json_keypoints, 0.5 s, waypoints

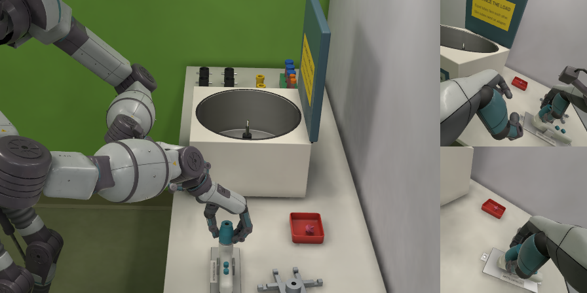R 763 -88 99, -1 1 -100, 98 20 0, 31, tips 21 30 153, 30 81 154, 5 81 154. L 634 11 146, 61 -50 -61, -63 -77 0, 24, tips 24 -28 133, 25 -89 135, 9 -54 93. Base. Camera 1110 -1410 1215, -23 82 -53, 96 29 3
{"right": {"points": [763.5, -89.2, 219.1, 737.9, -92.8, 99.2, 787.5, -82.6, 99.0], "thumb": [21.3, 30.1, 153.0], "index": [29.8, 81.4, 154.0], "middle": [5.5, 80.7, 154.3]}, "left": {"points": [560.9, 71.5, 219.9, 620.3, -5.7, 146.5, 647.9, 28.1, 146.3], "thumb": [24.1, -27.5, 133.4], "index": [24.8, -89.2, 134.9], "middle": [8.6, -53.9, 92.7]}, "base": [0.0, 0.0, 0.000]}

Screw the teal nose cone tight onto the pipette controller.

{"right": {"points": [765.3, -89.7, 218.4, 753.3, -75.7, 98.4, 777.1, -102.9, 98.3], "thumb": [22.6, 45.0, 149.5], "index": [29.6, 72.6, 151.4], "middle": [5.7, 75.7, 152.3]}, "left": {"points": [560.9, 71.9, 219.5, 620.3, -5.4, 146.1, 647.9, 28.4, 145.9], "thumb": [24.1, -27.5, 133.6], "index": [24.8, -89.3, 134.8], "middle": [8.6, -54.0, 91.9]}}
